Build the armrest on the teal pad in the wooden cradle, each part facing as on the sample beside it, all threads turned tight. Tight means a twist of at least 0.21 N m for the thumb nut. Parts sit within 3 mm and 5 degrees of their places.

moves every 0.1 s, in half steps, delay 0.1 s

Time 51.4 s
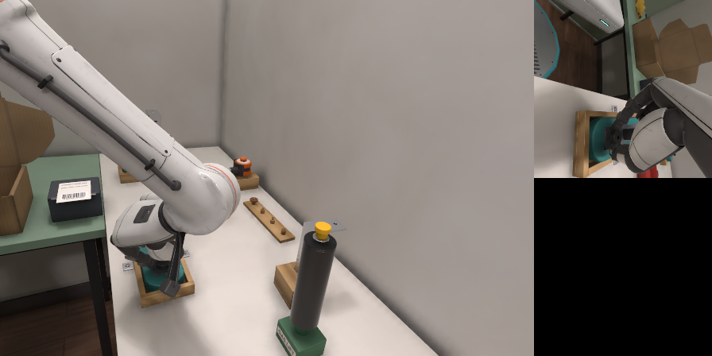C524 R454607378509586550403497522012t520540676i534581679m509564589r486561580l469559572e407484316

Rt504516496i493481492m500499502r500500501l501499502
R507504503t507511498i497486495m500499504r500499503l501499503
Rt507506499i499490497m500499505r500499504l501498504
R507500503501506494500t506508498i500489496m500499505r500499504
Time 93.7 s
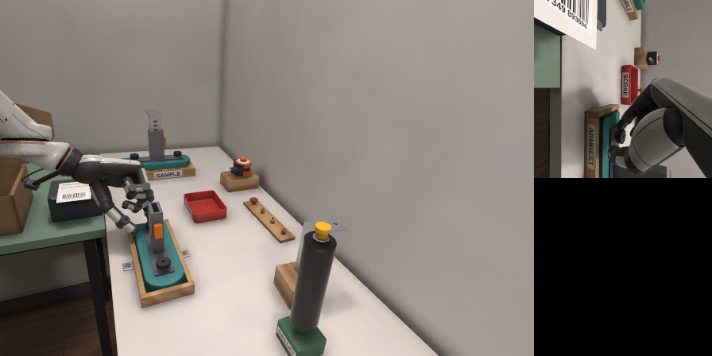C524 R435607412563572471542500591015t521534677i523593680m508547617r486561580l470559572e379481329

R530500528i500498500
R489498541
R455498530
R450496497t502505500
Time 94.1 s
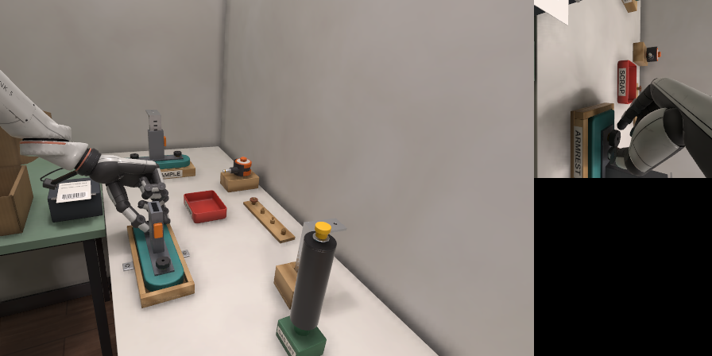C524 R438608417562572470543501590018t519530677i523591680m508547617r486561580l470559572e379483333

R471496466t503509499
R512498456t501504499
R546500468t500500499
R551502498t499497500i500497499
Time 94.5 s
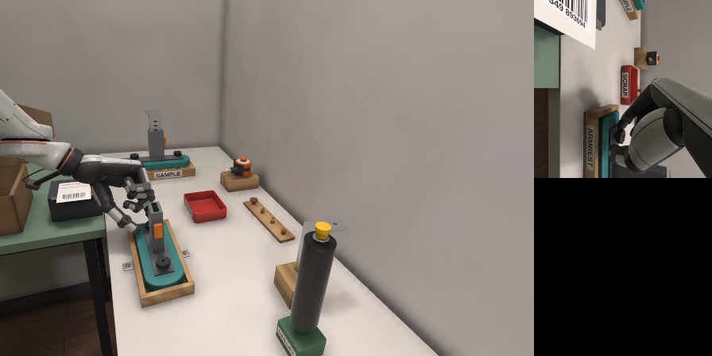C524 R435607412563572471542500591011t522538676i523593681m508548617r486561580l470559572e379481329

R530500528
R489498541
R455498530
R451496498t502505500
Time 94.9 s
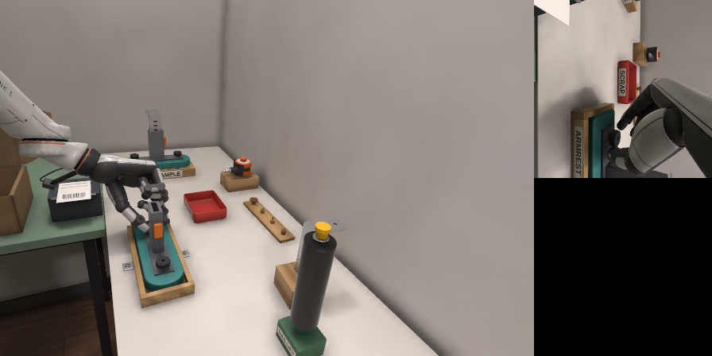C524 R438608417562572470543501590017t519530677i523590680m508547617r486561580l470559572e379483333

R469496468t503509499
R514498455t501504500
R546500465t500499500
R551500498
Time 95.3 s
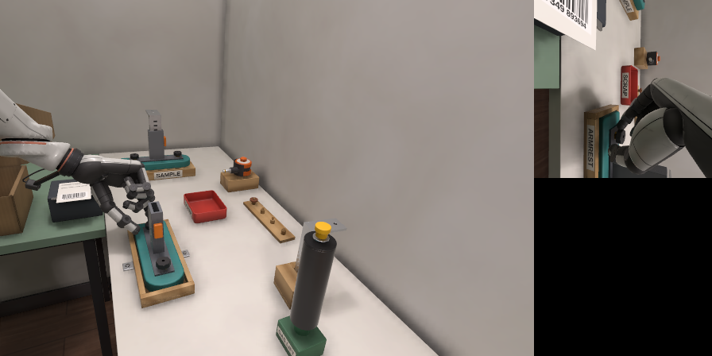C524 R435607412563572471542499591011t521538676i523593680m508548617r486561580l470559572e379481328

R530500528
R490498543i500499500
R455498530
R450496500
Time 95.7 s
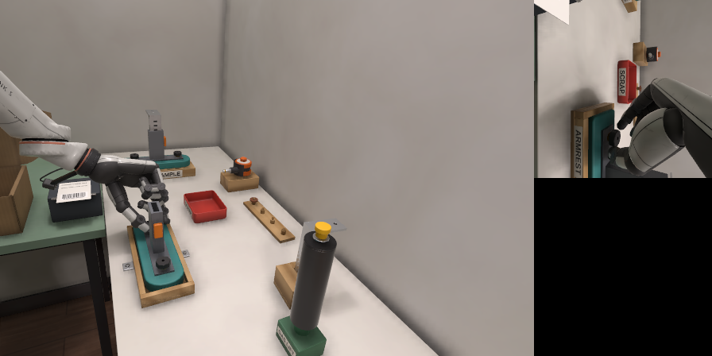C524 R438608417562572470543501590018t519530677i523590680m508547617r486561580l470559572e379483333

R469498468t503508499
R513500454t501503500
R546500465t500501500
R551500498t499498500
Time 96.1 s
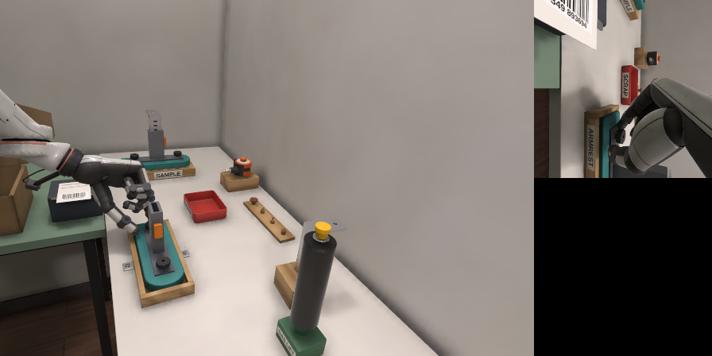C524 R435607412563572471542499591013t521537676i523594681m508547617r486561580l470559572e379481329

R531500530
R489498541i500499500
R456498531
R450496500t502504500
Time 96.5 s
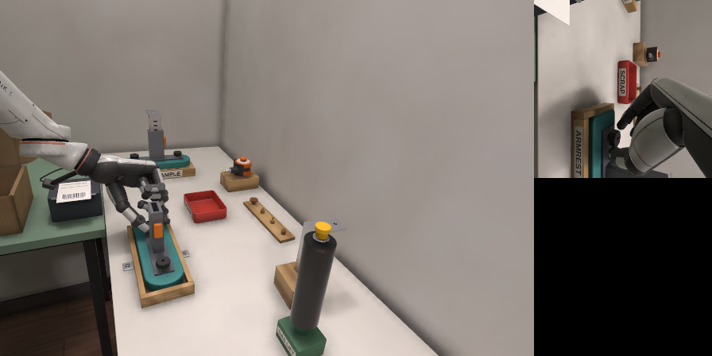C524 R438608417562572470543501590017t519530677i523591680m508547617r486561580l470559572e379483334

R471496466t503508499
R514498455t501504500
R546500465t501500500
R551502498t499498500
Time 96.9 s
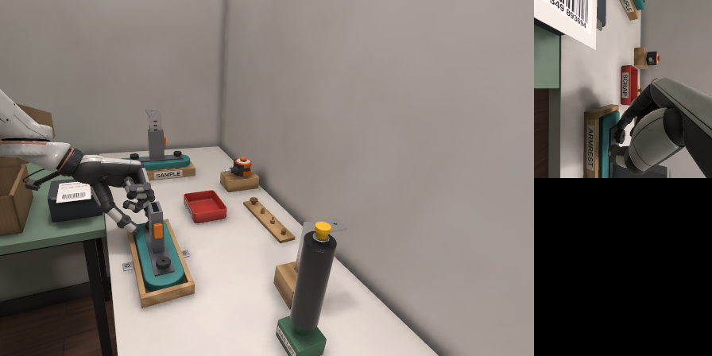C524 R435607412563572471542500591012t521537676i524593681m508548617r486561580l470559572e379481328

R530500528
R489498541
R455498530
R451496498t502504500
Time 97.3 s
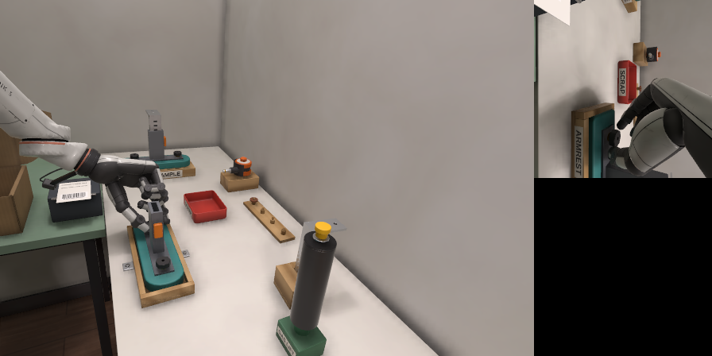C524 R438608417562572470543501590017t519531677i524591680m508547617r486561580l470559572e379483334

R472496468t503508500
R514500455t502503500
R546500468t500499500
R551500498
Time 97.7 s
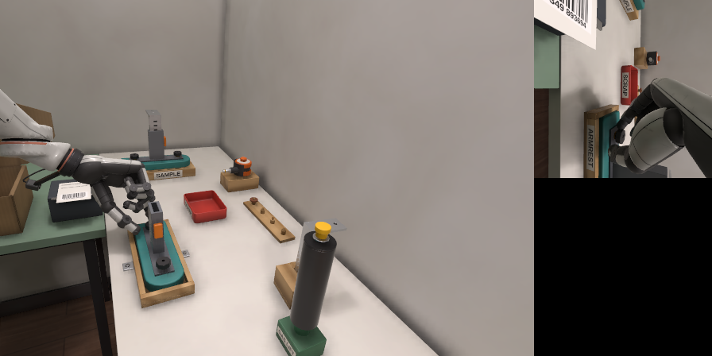C524 R435607412563572471542499591012t522537677i524594681m508548617r486561580l470559572e379481329

R530500528
R489498541
R455498530
R451498498t502504499
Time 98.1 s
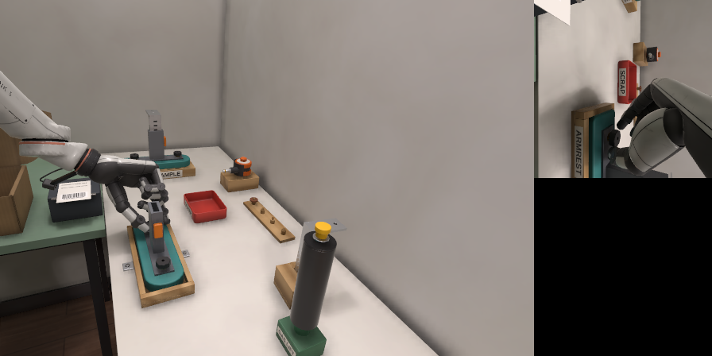C524 R438608417562572470543501590018t519530677i524591680m508547617r486561580l470559572e379483333

R469498468t503508499
R512498456t501504500
R546498465t500501500
R553500497t499498500
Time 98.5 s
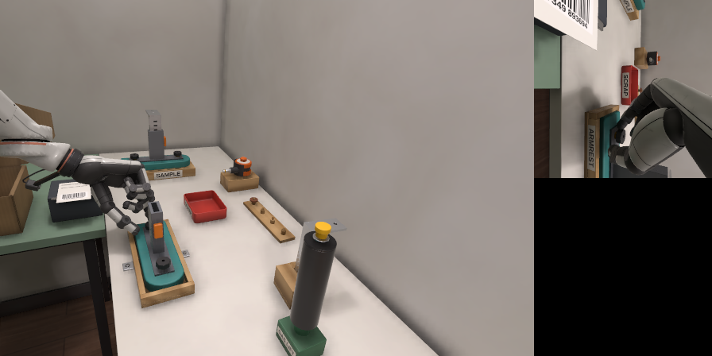C524 R435607412563572472542499591012t522537676i524593681m508548617r486561580l470559572e379481328

R533502529
R488498544
R453498531t500499500
R450496500t503504500
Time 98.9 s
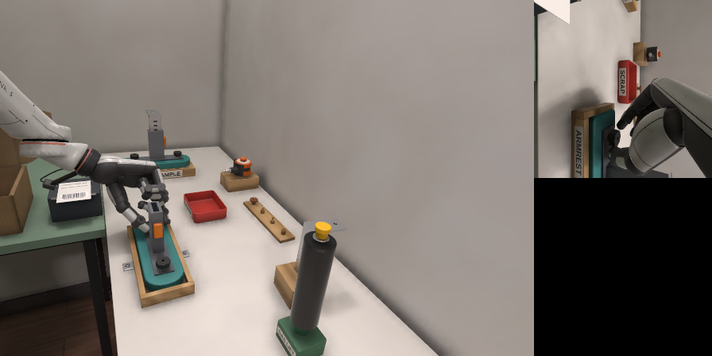C524 R438608417562572470543501590018t518530677i524591680m508547617r486561580l470559572e379483334

R468498469t503508500
R485500467t501504500
Rt500500499
Rt499498500
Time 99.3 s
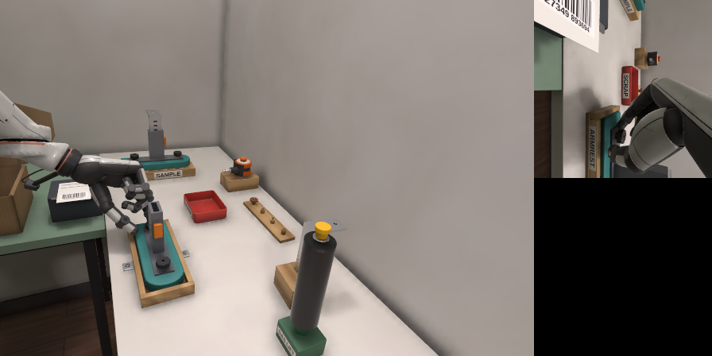C524 R431608413563572471542500591011t521537677i524591680m508547617r486561580l470559572e377482330

Ri499498499
R505498497
R528498484t500499500
R550498477i500499500
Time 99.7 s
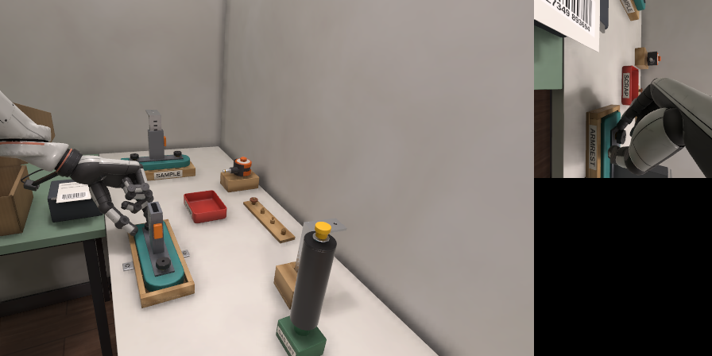C524 R432608413563572471542500591013t521535677i523590680m508547617r486561580l470559572e378482329

R554500496i500498500
R536502522i500496499
R490498540
R453498531
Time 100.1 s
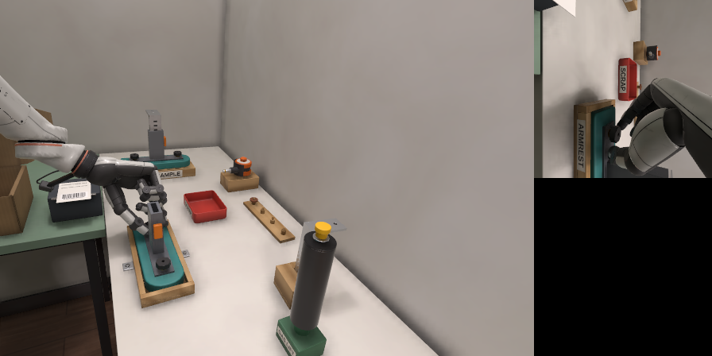C524 R441608415562572470543501590014t520533677i523589679m508547617r486561580l470559572e380483333

R450498500t502504499
R472496468t504510499
R514498455t501503500
R545498466t499500500
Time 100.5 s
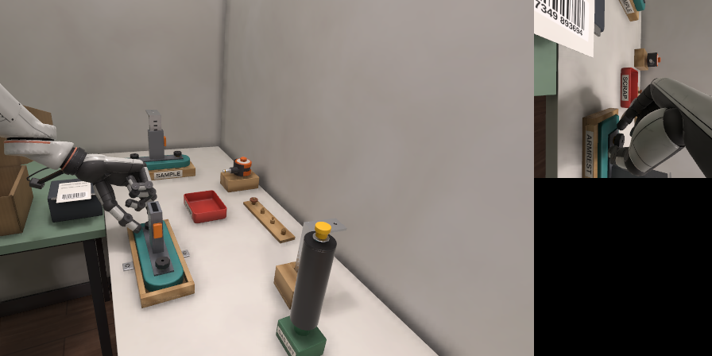C524 R433608413563572471542500591011t522537676i523590679m508548617r486561580l470559572e378482329

R548500497t499497500
R534502526i500497500
R489500541
R458498530
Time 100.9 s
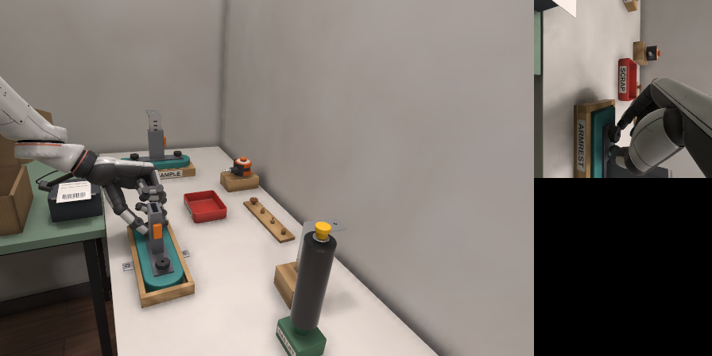C524 R441608415562572470543500590014t520533676i523591680m508547617r486561580l470559572e380483333

R469496504t502504500
R500496478t503508500
R511500473
Rt500501500
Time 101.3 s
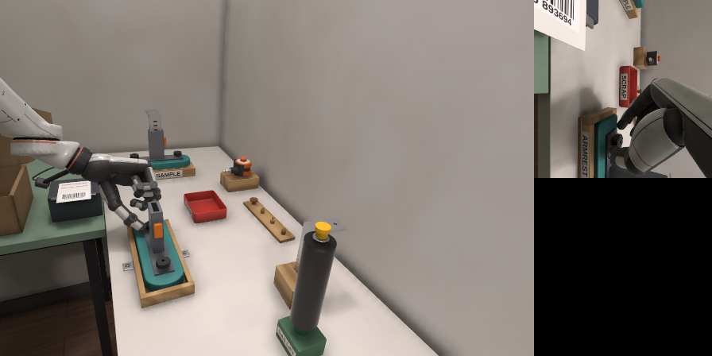C524 R436608415563572471542500591011t521536677i523591680m508547617r486561580l470559572e379482331

Rt499498500
Rt499497500
Rt500503500i499490498m501513490r500496514l500496513
R498498494t500506500i499488498m501514489
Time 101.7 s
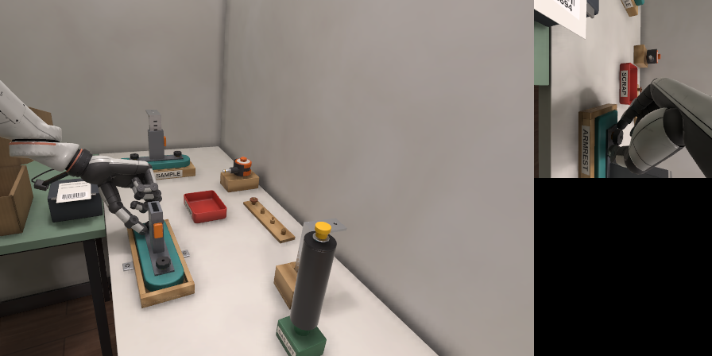C524 R436608414563572471542500591013t521535677i523591680m508548617r486561580l470559572e379482331

R499498491m500512491
Rt500505499i501492498l500500502
R499498496t502516496i504480493m500501497r500501497l500501497
R499498496t503527492i506469488m500499495r500500496l501501496
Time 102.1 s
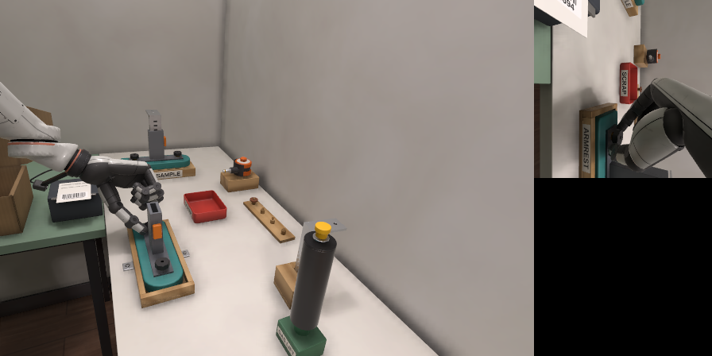C524 R436608414563572471542500591013t521539677i522586680m509562605r486557594l470555585e379482331

Rt503530490i506466485m500500495r500500496l501501496
Rt502531490i505464485m500500495r500500496l501501496
R498500497500504500500m500500495r500500496
R502498499500522500500r500501496l501501497
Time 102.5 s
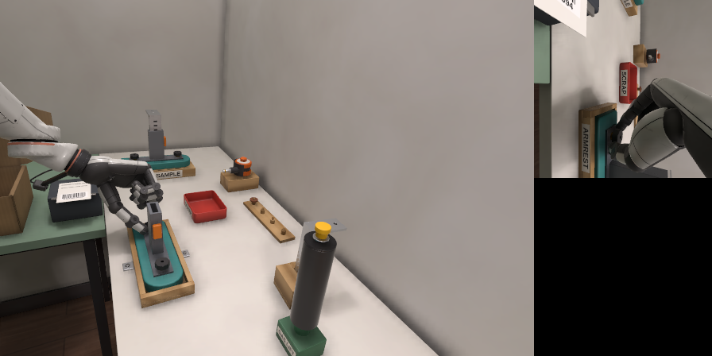C524 R436608414563572471542500591011t522541676i523585679m509562599r486557588l470557579e379482331

R505498504500540500500t503531490m500500496r500501496l500501497
R505498504498550501500m500500496r500501496l500501497
R505498504497552499500
R504498502497554499500i506467486m500500496r499501497l500501497
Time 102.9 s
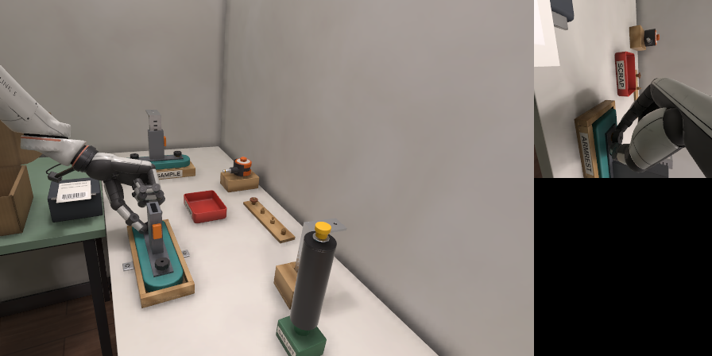C524 R437608414551573454567500575011t520540677i522583679m509562594r486558583l470558575e379487343

R504498502497554499500
R506498501498554501500t506532489m500501497r499502498l500501498
R504498499498554501500
R504498499497554499500t507532490m500502498r500502498
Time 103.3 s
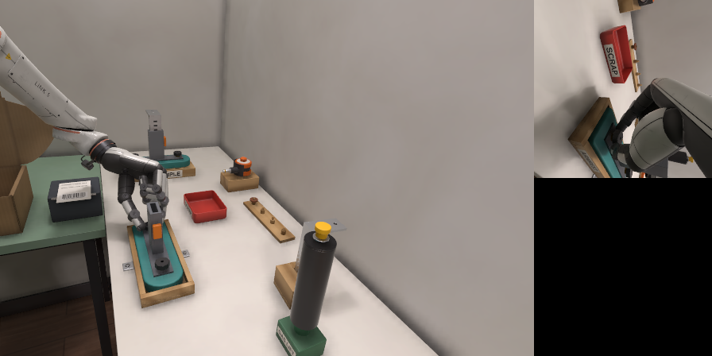C524 R438608414530573438590500543010t519540676i524582679m509562591r486559581l469559573e382495356

R504498499497552499500
R502498499498538501500
R498498497498524501500
Rt510532489
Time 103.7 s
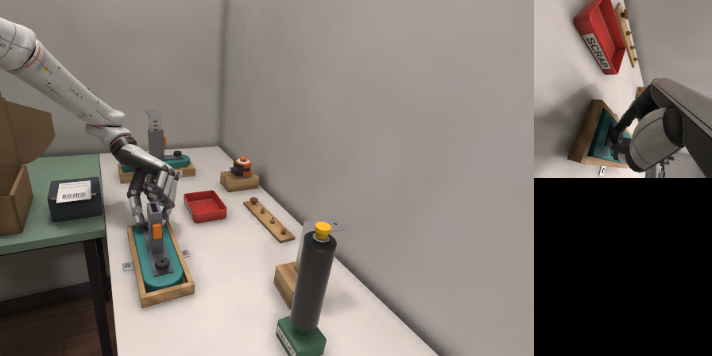C524 R438608415511573432599499514011t517540677i524582679m509564589r486561580l469559572e386502364

hold
hold
Rt505517496i501483494
Rt499500500i500499500
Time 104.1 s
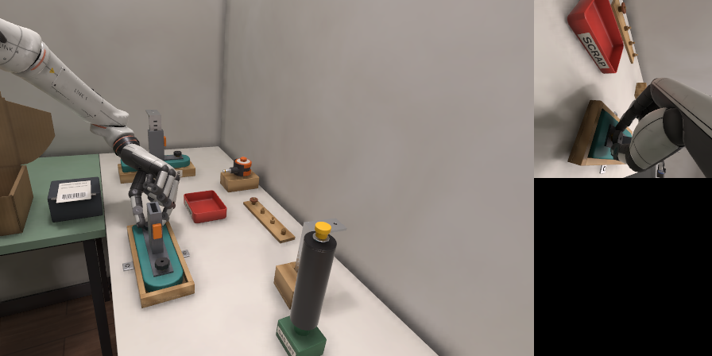C524 R438608415510572432599499513011t517540677i524582679m509564589r486561580l469559572e386502364

R495498496t500499500i500501500
Rt500498500i500501500
R498500494499504503500t500497500i500500499
Rt500497500i500500499
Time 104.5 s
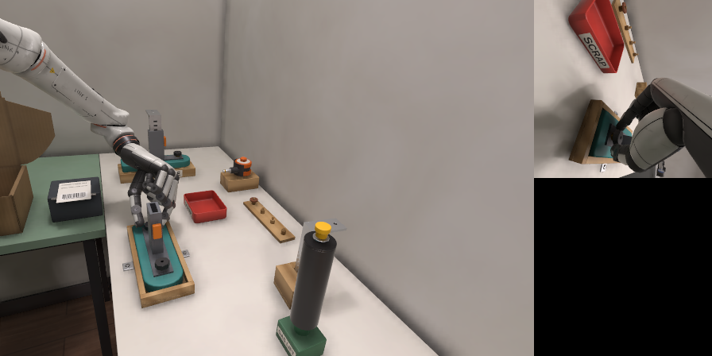C524 R438608415508572431599500511016t517538677i524587680m509564589r486561580l469559572e386502365

Rt502494500i499509499m500497504r500500504l501498503
R498498497t503493500i498514498m500499505r500498505l501496505
Rt503497500i497514498m500499511r500497510l501497508
Rt502501500i498505500m500499510l500499505
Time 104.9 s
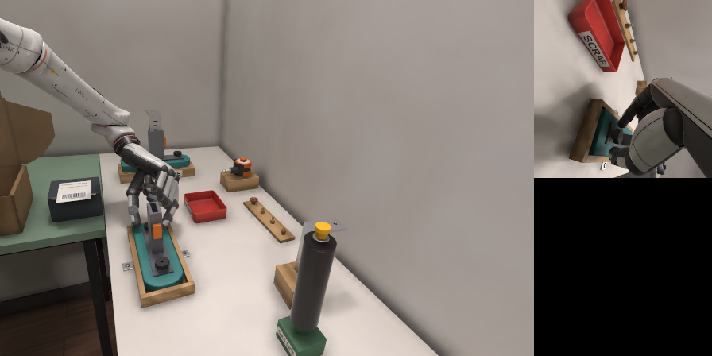C524 R437608414507572431599500510028t519532677i522599677m509562595r486558585l470556578e386502365

Rt502503500i499499501m500500509r500500505l500500503
Ri500496501m500499505r500500503l500500502
R500494500m500500503r500500503l501500502
R500492500m500500502l501500502
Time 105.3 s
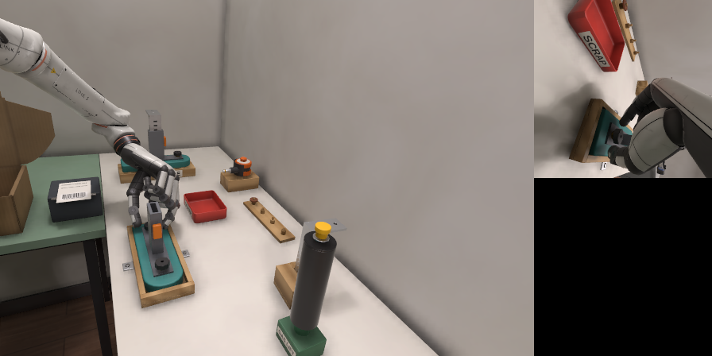C524 R437607414507572431599500510024t521535677i521598678m509561604r486558591l469556582e386502365

R499486503r500499502l501500503
R499478506
R504462509r500500501
R512448511500498500500
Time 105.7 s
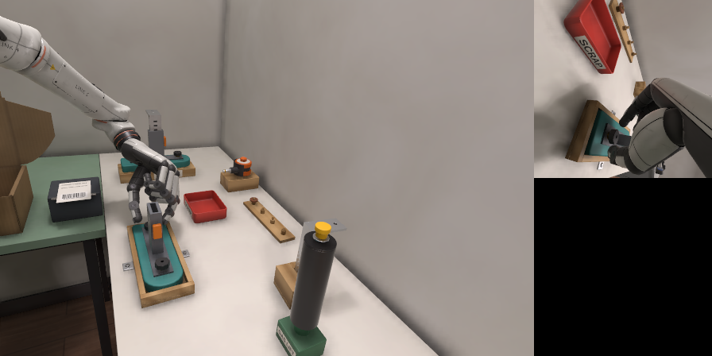C524 R437603416507572431599500510024t521535677i521598678m509561605r486557593l470556584e386502364

R534442509500496500500
R563446494500492500500
R586452485500490500500
R593456478498490501500
